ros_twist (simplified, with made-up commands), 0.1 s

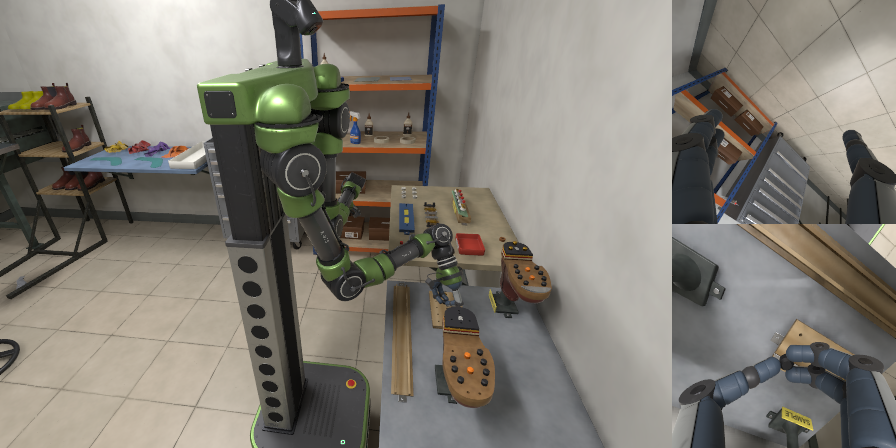R 490 5 887, 0 0 -100, -60 80 0, 4, tips 0 -12 129, 12 11 130, -12 8 130. L 83 564 884, -2 48 -88, -70 -63 -33, 126, tips 0 75 145, 12 -74 147, -12 -74 147. Base. Camera 306 -954 1703, -16 86 -48, 99 16 -3

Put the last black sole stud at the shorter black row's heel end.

right_twist: {linear: {x: -0.065, y: -0.091, z: 0.197}, angular: {x: 0.00, y: 0.00, z: 0.00}}
right_gripper: {position: 0.002}
right_thumb: {thumb_x: 0.000, thumb_y: 0.000, thumb_z: 0.000}
right_index: {index_x: 0.000, index_y: 0.000, index_z: 0.000}
right_middle: {middle_x: 0.000, middle_y: 0.000, middle_z: 0.000}
left_twist: {linear: {x: 0.000, y: 0.000, z: 0.000}, angular: {x: 0.00, y: 0.00, z: 0.00}}
left_gripper: {position: 0.126}
left_thumb: {thumb_x: 0.000, thumb_y: 0.000, thumb_z: 0.000}
left_index: {index_x: 0.000, index_y: 0.000, index_z: 0.000}
left_middle: {middle_x: 0.000, middle_y: 0.000, middle_z: 0.000}
cmd_vel: {linear: {x: 0.000, y: 0.000}, angular: {z: 0.00}}
